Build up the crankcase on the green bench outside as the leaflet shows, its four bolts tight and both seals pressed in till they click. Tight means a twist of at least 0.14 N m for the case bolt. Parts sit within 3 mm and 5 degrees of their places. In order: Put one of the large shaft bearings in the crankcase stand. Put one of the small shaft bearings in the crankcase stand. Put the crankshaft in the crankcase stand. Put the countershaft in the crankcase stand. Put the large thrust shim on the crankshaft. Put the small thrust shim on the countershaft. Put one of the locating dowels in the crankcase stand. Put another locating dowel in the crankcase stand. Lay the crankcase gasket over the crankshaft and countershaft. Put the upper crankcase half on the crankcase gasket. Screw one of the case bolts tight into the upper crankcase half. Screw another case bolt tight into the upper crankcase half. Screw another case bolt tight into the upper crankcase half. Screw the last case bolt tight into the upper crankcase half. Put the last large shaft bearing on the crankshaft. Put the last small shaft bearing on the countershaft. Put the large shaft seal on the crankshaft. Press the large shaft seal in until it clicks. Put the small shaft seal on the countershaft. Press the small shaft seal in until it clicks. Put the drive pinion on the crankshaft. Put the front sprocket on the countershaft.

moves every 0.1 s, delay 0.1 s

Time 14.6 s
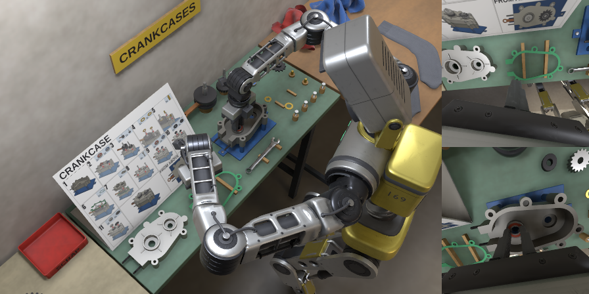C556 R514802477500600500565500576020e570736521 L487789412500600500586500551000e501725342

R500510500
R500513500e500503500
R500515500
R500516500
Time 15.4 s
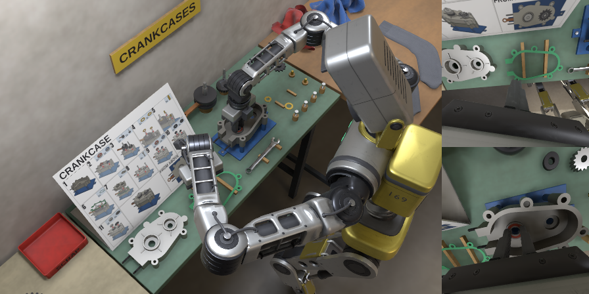C556 R514804477500600500565500576020e570737521 L487789411500600500586500551000e501725342

R500512500
R500506500
R500493500
R500479501 L499500500
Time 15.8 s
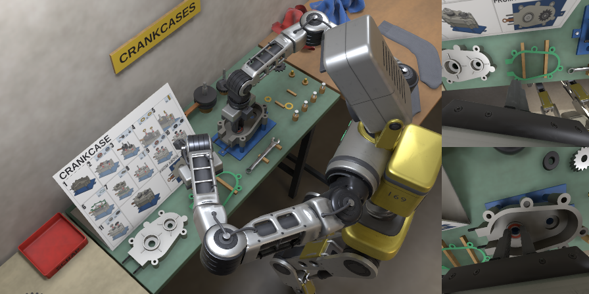C556 R514804477500600500565500576020e570737521 L487789412500600500586500551000e501725342

R502471509
R505476519500500500524
R508488532e520491516
R510497542
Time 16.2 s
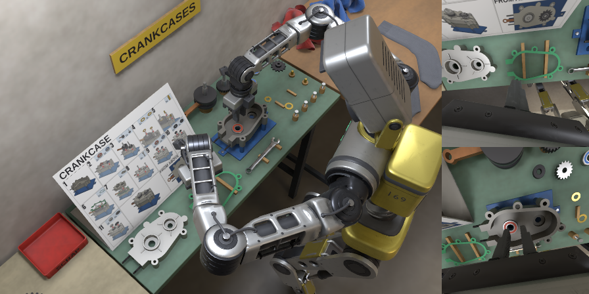C556 R515794483500600500565500576037e573733524 L487789411500600500586500551000e501725342

R512502546
R512504547
R512506547
R512509547
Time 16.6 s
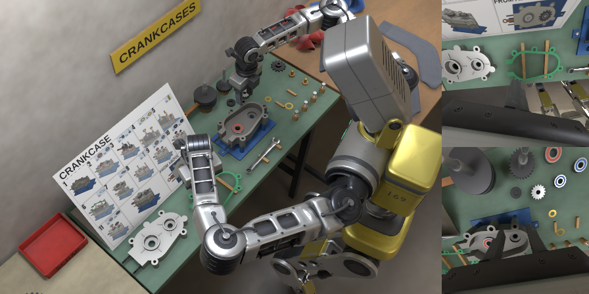C556 R520794503500600500565500576044e584733532 L487789412500600500586500551000e501725342

R511513546e522506511
R511518544e520506509
R511522542e516508507
R510524540
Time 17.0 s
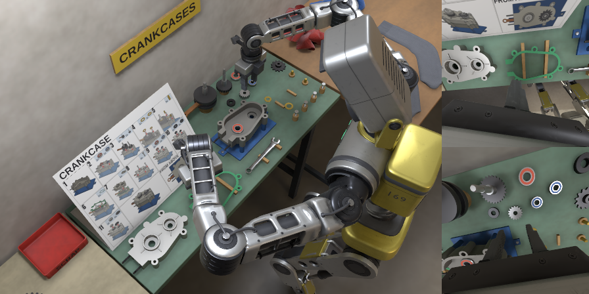C556 R525801523500600500565500576044e594736538 L487789411500600500586500551000e501725342

R508523534
R507519528
R504513519
R503508511
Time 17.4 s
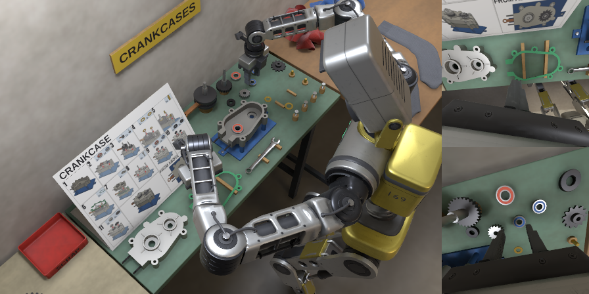C556 R528810537500600500565500576044e599740539 L487789412500600500586500551000e501725342

R501503505
R500501502
hold
hold
hold
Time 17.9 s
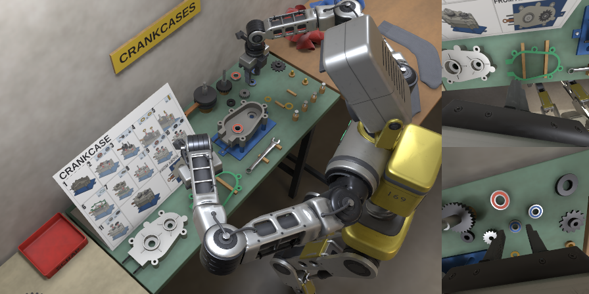C556 R529812539500600500565500576044e599742540 L487789412500600500586500551000e501725342

R500503500
R500507500
R500512500
R500514500
R500512500
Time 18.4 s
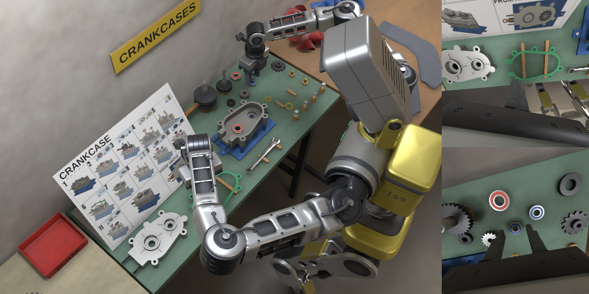C556 R529814539500600500565500576044e599743539 L487789412500600500586500551000e501725342

R500508500
hold
R500501500
R500500500500500500478
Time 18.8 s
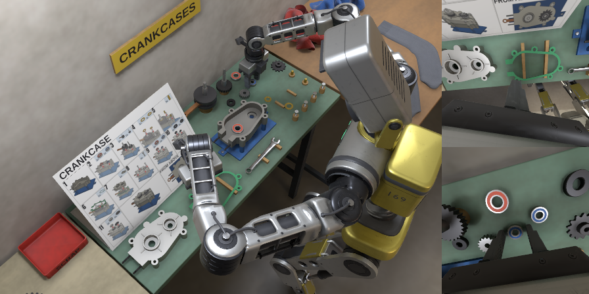C556 R529818539500600500565500576044e599745539 L487789412500600500586500551000e501725342

hold
R500500500
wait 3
R500495500
R500488499
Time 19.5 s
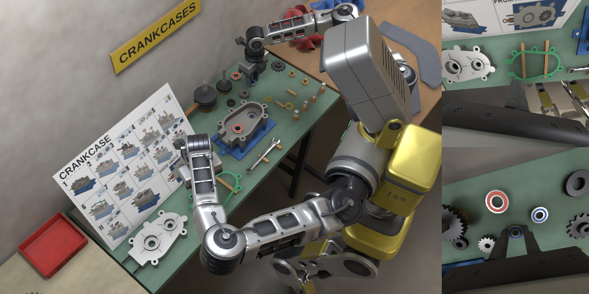C556 R529818539500600500565500576030e598745539 L487789412500600500586500551000e501725342

R499479493
R499472485e501485501
R498471472e499483499
R498474461
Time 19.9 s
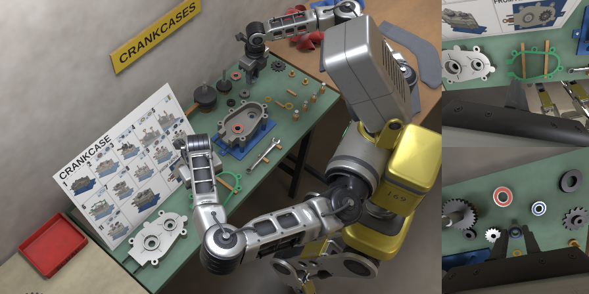C556 R528810536500600500565500576030e599741540 L487789412500600500586500551000e501725342

R498476455
R497475454
R497479453
R496483452
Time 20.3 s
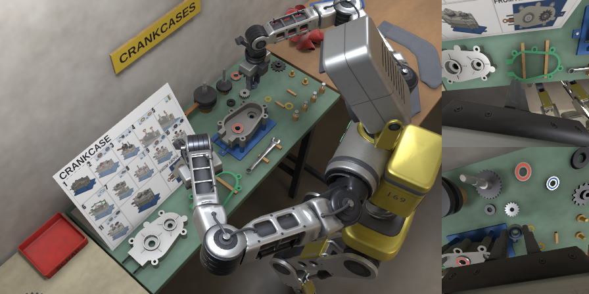C556 R528799518500600500565500576030e596735538 L487789412500600500586500551000e502725342

R497490452e479491490
R497499455
R498512466
R499523479
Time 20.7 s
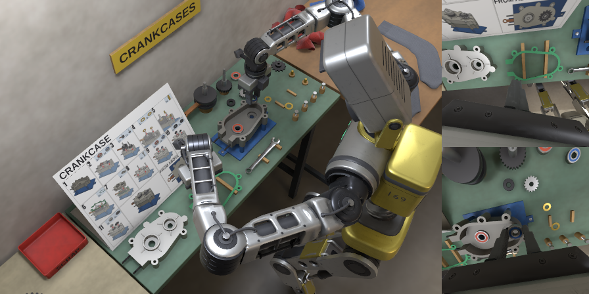C556 R526794497500600501565500576030e588732534 L487789412500600500586500551000e501725342

R499522491
R500514498
R500507500
hold
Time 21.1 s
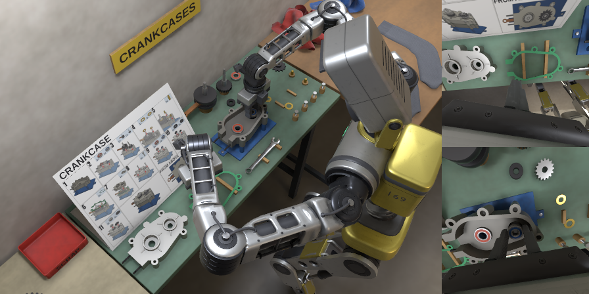C556 R526802491500600500565500576030e584736533 L487789412500600500586500551000e501725342

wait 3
R500500501
R500501501
R500503501
R500504501
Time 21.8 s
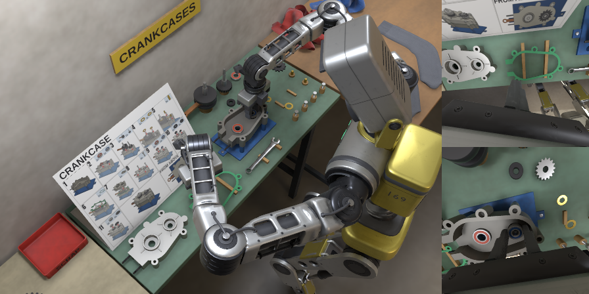C556 R526803491500600500565500576030e584737533 L487789412500600500586500551000e501725342

R500504500
R500504500
hold
hold
R500502500500500500510
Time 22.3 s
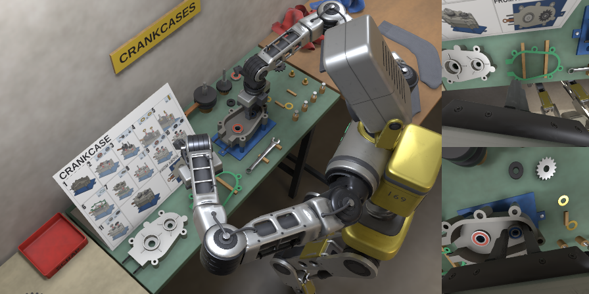C556 R526804492500600500565500576030e584737533 L487789411500600500586500551000e501725342

R500502500500500500507
hold
R500497500
R500494500
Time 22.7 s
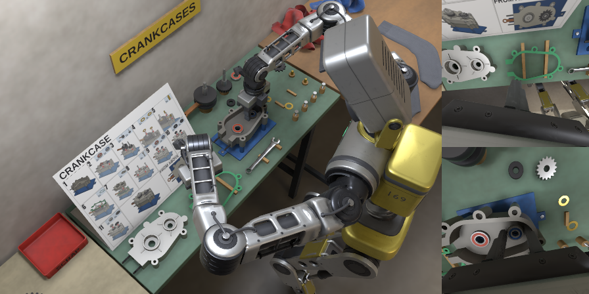C556 R526805492500600500565500576037e584738533 L487789412500600500586500551000e501725342

R500493500
R500494500
R500496500
hold
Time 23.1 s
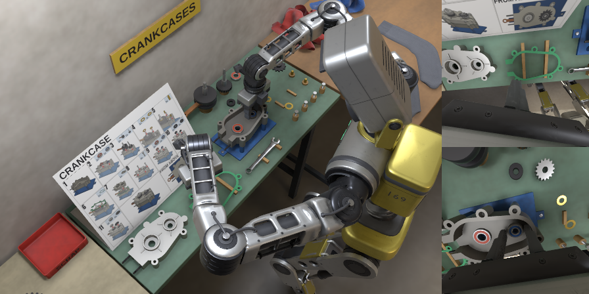C556 R526803492500600500565500576037e584736533 L487789412500600500586500551000e501725342

hold
R500500500500500500476
hold
hold
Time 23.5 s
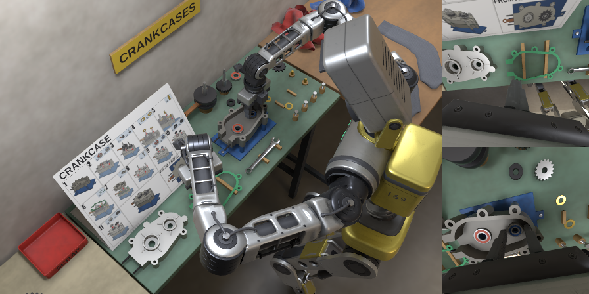C556 R526802492500600500565500576023e585736533 L487789412500600500586500551000e501725342

hold
R500501500
R500504500
R500507500
R500510500
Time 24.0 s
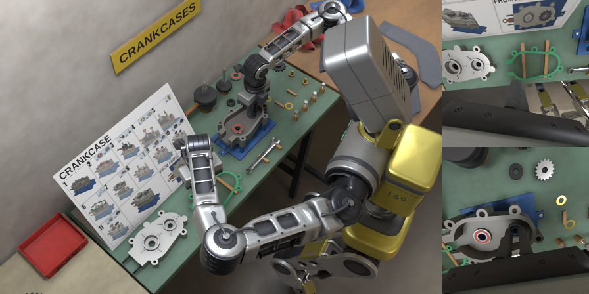C556 R526803492500600500565500576013e585737533 L487789412500600500586500551000e501725342

R500514500
R501516500e498505499
R501518500e498505499
hold
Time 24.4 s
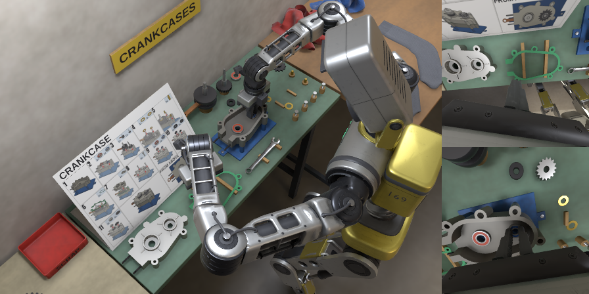C556 R526804491499600500565500576014e584737533 L487789411500600500586500551000e501725342

hold
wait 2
R501512500
R501506500
R501494500
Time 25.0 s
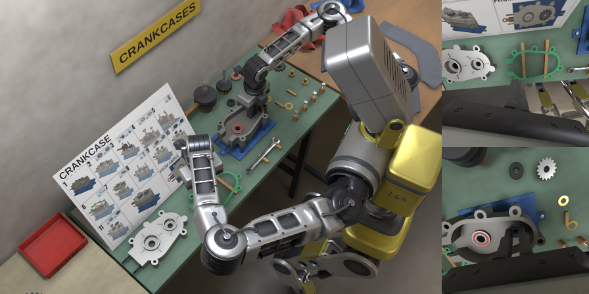C556 R526804491500600500565500576014e584737532 L487789411500600500586500551000e501725342

R499480501
R492469504
R484468508
R473475513
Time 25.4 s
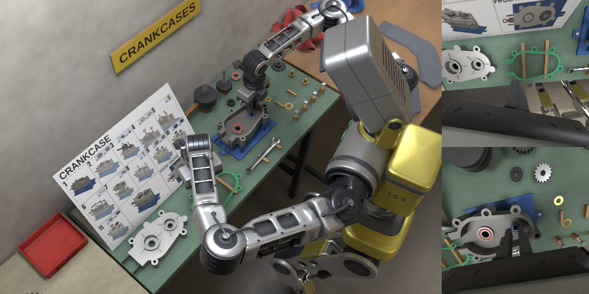C556 R525797492500600500565500576013e584734532 L487789411500600500586500551000e501725342

R463481517500500500515e481491486
R459485520e476494482
R459485520e476495480
R460487520
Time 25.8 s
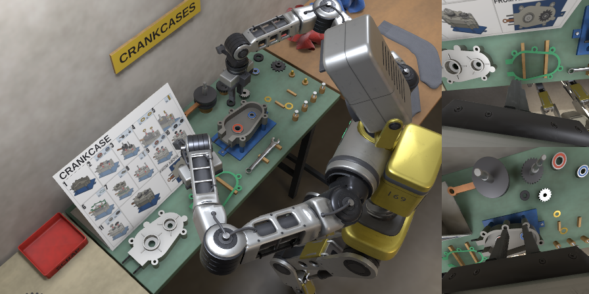C556 R510787499500600500565500576028e577730527 L487789412500600500586500551000e501725342

R459488520
R464491518
R470493515
R479495510
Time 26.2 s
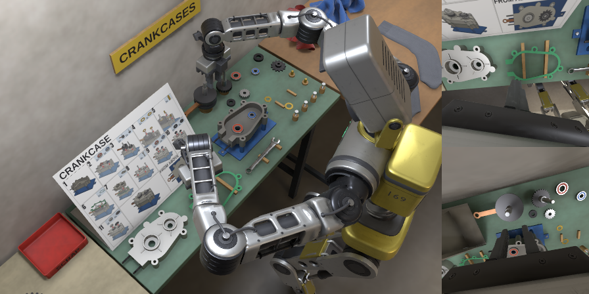C556 R493782507500600500565500576028e565730514 L487789412500600500586500551000e501725342

R488497506
R494499503
hold
hold
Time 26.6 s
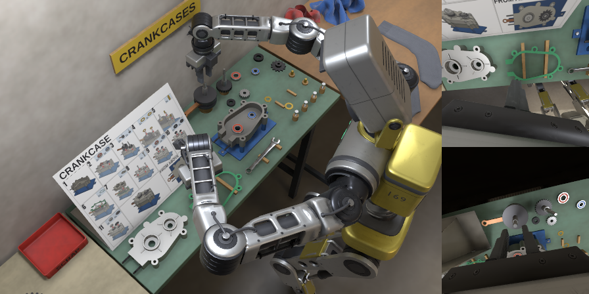C556 R487780510500600500565500576028e559731506 L487789412500600500586500551000e501725342

R500501500500500500500
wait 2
R500500500
hold
R500501500
R500505500
R500512501
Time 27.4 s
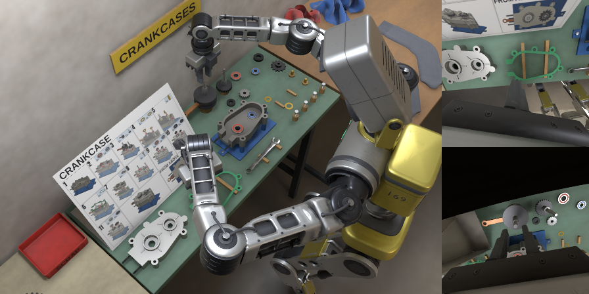C556 R487781510500600500565500576028e559731505 L487789412500600500586500551000e501725342

R500521501
R500529500
R500531500
R500528501
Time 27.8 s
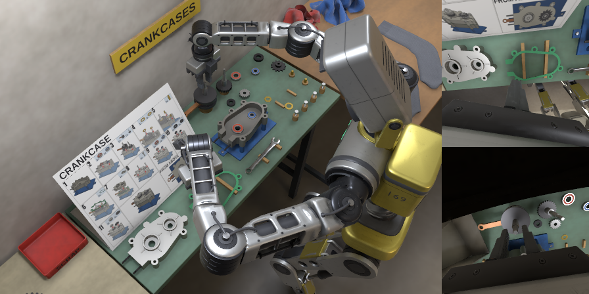C556 R487789510500600500565500576028e559735507 L487789412500600500586500551000e501725342

R500521500
R500513499
R500506500
hold
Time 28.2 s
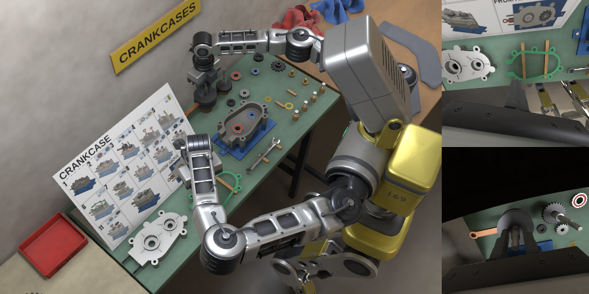C556 R487799510500600500565500576028e559740507 L487789412500600500586500551000e501725342

R500500500
R500500500500500500480
hold
R500500500
